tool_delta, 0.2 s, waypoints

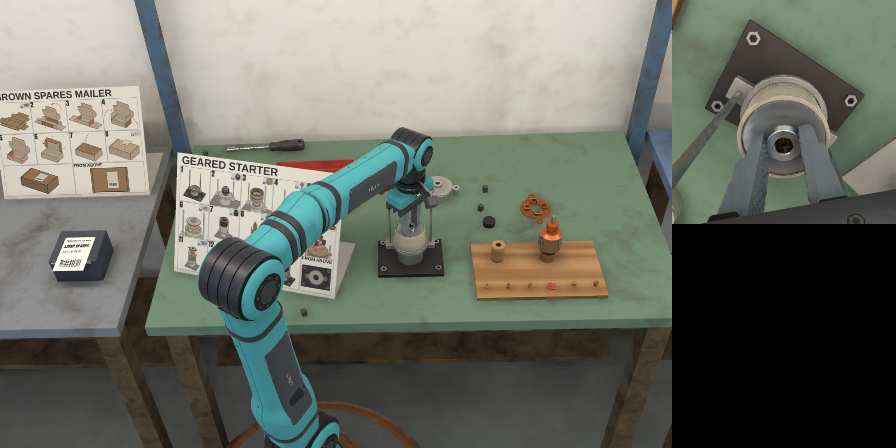R 88 1270 1346, 0 100 0, -73 0 -68, 25. Base. Camera 1391, -5 68 73, 100 7 0

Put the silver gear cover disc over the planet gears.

R501500500500500500515 B500500500
